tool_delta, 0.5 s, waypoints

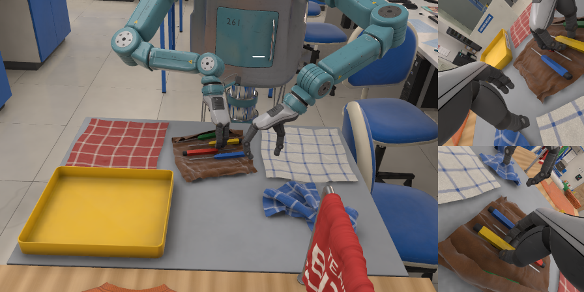R 34 663 1002, 0 100 1, 19 1 -98, 14, tips 15 32 125, 21 60 125, 4 62 125. L 145 602 867, -2 99 -15, 97 6 25, 61, tips 15 -9 124, 21 -85 125, 4 -85 125. Base. Camera 685, 3 56 83, 100 -5 0

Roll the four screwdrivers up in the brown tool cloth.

R500501504500500500486t501513496i500493498m500495498 L500500500500500500501t500500500i500500500m500500500 B500500500
